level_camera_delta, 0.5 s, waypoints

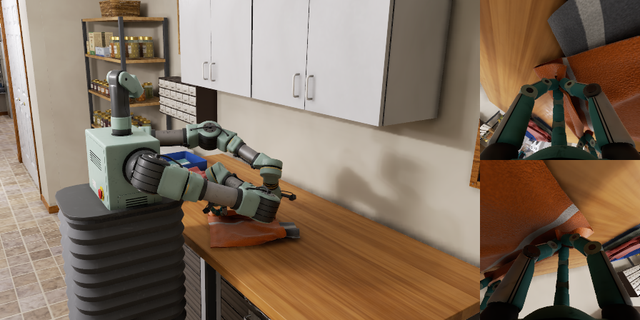R -71 708 1699, 3 84 54, -45 -47 76, 3, tips 0 -5 147, 14 3 148, -3 9 146. L 126 703 1699, 3 89 45, 14 44 -89, 0, tips 0 8 147, 6 -6 147, -5 -7 147. Base. Camera 765, 0 28 96, 100 -1 0

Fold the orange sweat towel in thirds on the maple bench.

R500504494500500500522t500524484i468487477m520480480 L501505493501500500524t500478486i474517478m526518478 B500500500
